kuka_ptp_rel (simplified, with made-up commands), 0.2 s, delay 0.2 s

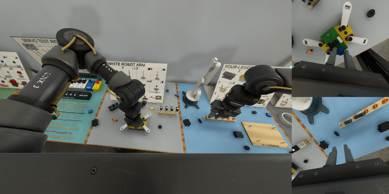R joints 105 64 -121 133 -72 -7 -5, 356 -393 945, 0 0 -100, -32 -95 0, 23. L joints 95 1 -115 129 -67 -12 162, 322 64 909, 0 0 -100, -80 -60 0, 24. Torso joints 786. Base. Head 0 55. Camera 122 0 1471, 57 0 -82, 0 -100 0

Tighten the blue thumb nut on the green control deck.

L: PTP_REL {A1 0.00, A2 0.00, A3 0.00, A4 -0.05, A5 -0.02, A6 0.03, A7 -9.13}
L: GRIP(0.0)
